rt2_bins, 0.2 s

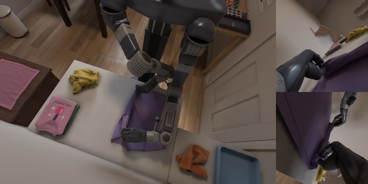R 241 19 821, 4 -82 -57, 100 5 0, 0, tips 16 42 123, 21 58 125, 4 57 125, -12 52 122, -28 54 109. L 550 50 829, 19 -68 -71, -19 68 -71, 3, tips 16 -41 122, 21 -59 125, 4 -58 125, -12 -54 122, -28 -56 109. Base. Camera 628 104 1615, -41 -9 -91, -37 93 7

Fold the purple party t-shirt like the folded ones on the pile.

0 128 129 128 127 128 128 254 128 128 128 128 128 128 128 128 128 128 128 128 128 128 128 128 129 128 127 128 129 255 128 128 128 128 128 128 128 128 128 128 128 128 128 128 128 128 128 128
